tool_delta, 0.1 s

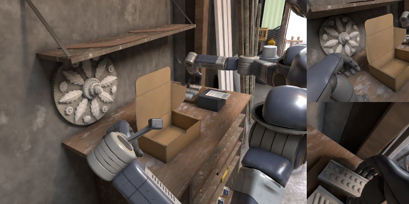R 212 523 1337, -13 99 9, 51 -1 86, 58, tips 15 10 124, 22 84 125, 4 83 125, -12 84 122, -28 86 109. L -76 380 531, 26 82 52, 44 38 -82, 56, tips 15 -11 125, 21 -82 125, 4 -82 125, -13 -83 122, -27 -85 109. Base. Camera 559, -2 42 91, 100 6 0

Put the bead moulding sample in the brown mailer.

R500500502501500500480t500513500i499487501m500489501r500488500l500489500 L500500500t500500500i500500500m500500500r500500500
